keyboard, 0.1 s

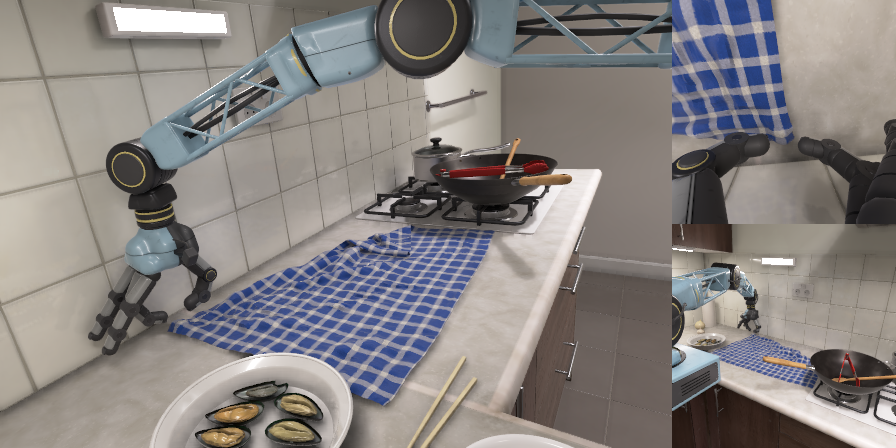R -337 357 681, -7 100 4, -69 -2 -72, 33, tips 0 -30 158, 30 124 157, 0 27 160, -30 125 157. Camera 390, -4 31 95, 99 12 0

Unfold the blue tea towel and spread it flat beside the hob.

> d11 r8 s5 e1 x5 thumb 0 -4 0 middle 0 4 0
